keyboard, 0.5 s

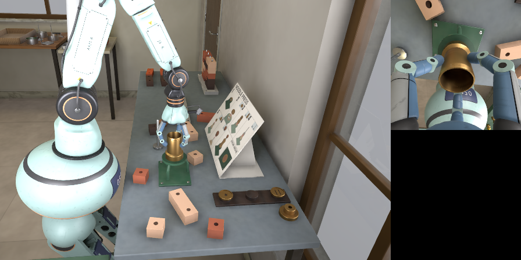R -52 579 958, 0 100 0, -25 0 -97, 51, tips 0 -31 145, 30 13 146, -28 23 146. Base. Camera 728, 2 48 87, 100 -4 0

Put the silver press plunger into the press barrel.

> a1 r18 w2 q1 z17 thumb 0 -9 1 index 5 8 1 middle -8 0 0
